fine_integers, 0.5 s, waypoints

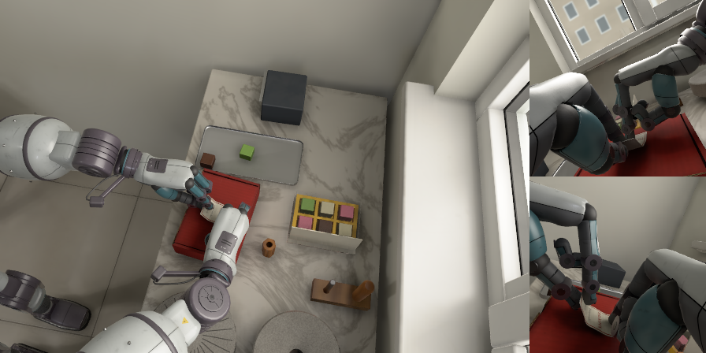R 618 377 871, -15 55 -82, 19 83 53, 0, tips 30 55 100, 26 61 154, 9 55 93. L 557 383 892, 60 2 -80, -77 -25 -58, 0, tips 21 -49 152, 25 -64 155, 9 -56 78. Base. Camera 767 41 1792, -10 45 -89, 95 31 5
61837,37695,87078,-2057,-28177,-8378,0,3011,5469,9994,2553,6130,15415,868,5452,9309,55657,38299,89172,-20968,16235,-6841,0,2138,-4908,15243,2529,-6437,15480,855,-5617,7830,0,0,0

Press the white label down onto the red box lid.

61840,37694,86449,-2066,-28213,-8292,0,3010,5502,9996,2553,5829,15315,870,5451,9297,56659,38376,89672,-21313,16486,-6432,0,2138,-4804,15245,2519,-6543,15479,858,-5619,7820,0,4,1
